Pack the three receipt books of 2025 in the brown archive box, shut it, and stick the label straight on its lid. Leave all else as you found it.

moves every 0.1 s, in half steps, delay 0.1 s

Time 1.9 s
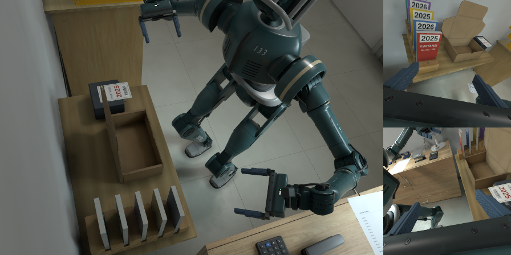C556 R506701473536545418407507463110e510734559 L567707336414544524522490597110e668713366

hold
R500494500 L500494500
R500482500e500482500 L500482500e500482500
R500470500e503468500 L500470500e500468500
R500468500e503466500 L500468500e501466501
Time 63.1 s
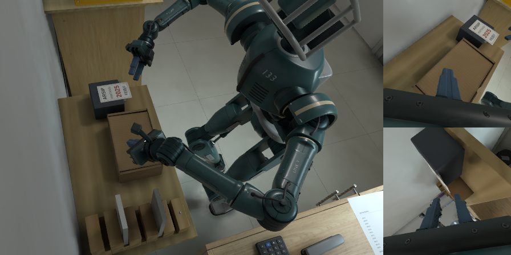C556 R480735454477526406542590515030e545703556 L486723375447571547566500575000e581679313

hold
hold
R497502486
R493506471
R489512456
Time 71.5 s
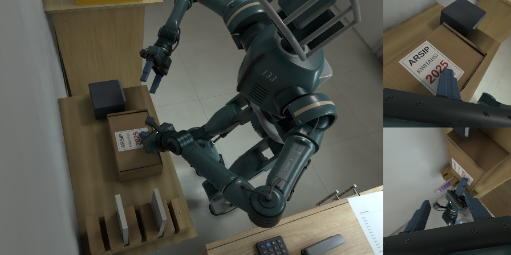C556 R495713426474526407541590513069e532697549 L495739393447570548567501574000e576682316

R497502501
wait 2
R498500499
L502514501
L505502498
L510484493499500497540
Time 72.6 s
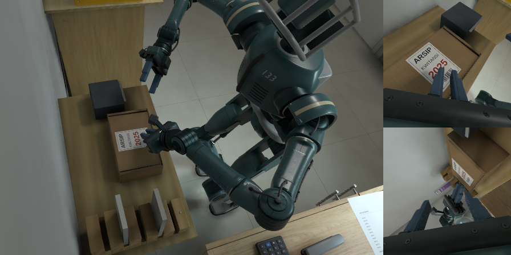C556 R494713426474526407541590513069e532697549 L499728389447570548567500574023e585677311

L538428442505502504540
L537432444503502503534
L528446456
L519464471502500501500
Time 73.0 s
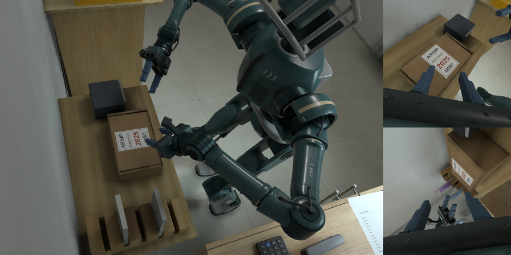C556 R494713426474526407541590513069e532697549 L507713377446568550567500574059e599674306

L507484488
L502496496
hold
hold
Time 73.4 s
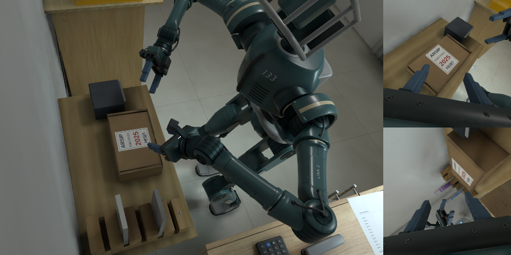C556 R494713426474526407541590513069e532697549 L508710375445567550568500574070e601674306

hold
hold
hold
hold
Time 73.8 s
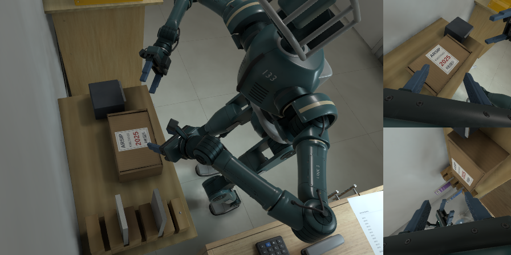C556 R494713426474526407541590513069e532697549 L508710375446567550567500574070e601674306

hold
hold
hold
hold
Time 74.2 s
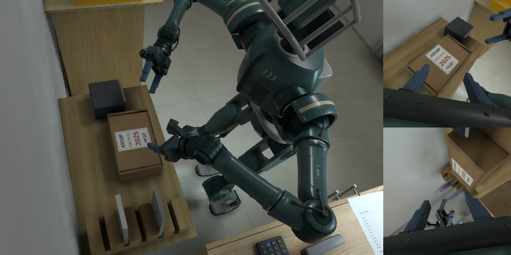C556 R494713426474526407541590513069e532697549 L508710375446567550567500574070e601674306

done
